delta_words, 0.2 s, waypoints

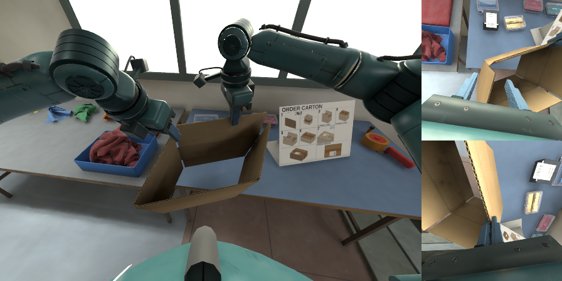R 70 252 383, 9 99 13, -21 -11 97, 3. L -116 236 297, 16 87 47, 95 -1 -32, 60. Base. Head -2 41. Camera 619, 0 66 75, 100 0 0

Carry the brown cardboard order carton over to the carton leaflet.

R left 4 near 25 tipnear 4 ccw 8 tipright 1 close 3 L up 1 tipaway 0 B500500500
